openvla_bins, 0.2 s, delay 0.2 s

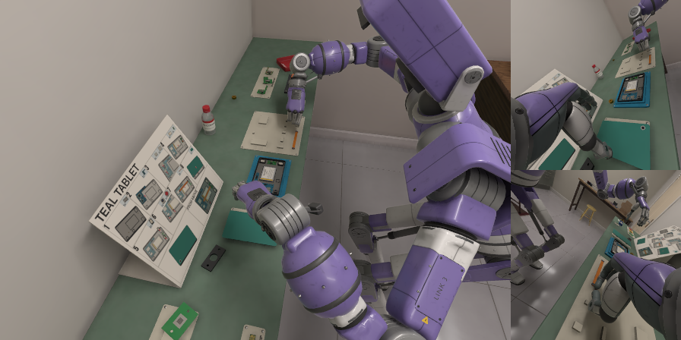R 161 -176 1126, 2 73 68, -19 67 -71, 0, tips 18 36 106, 19 55 108, 6 44 68, -10 40 60. L 0 99 726, -9 51 85, 45 79 -43, 83, tips 15 3 124, 21 -96 125, 4 -96 125, -12 -96 122. Base. Camera 714, -2 -69 -72

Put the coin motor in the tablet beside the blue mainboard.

115 155 100 128 128 128 0 128 128 128 128 128 128 128 128 128 128 128 128 128 128 128 128 128 128 222 128 128 128 128 128 128 128 128 128 128 128 128 128 128 128
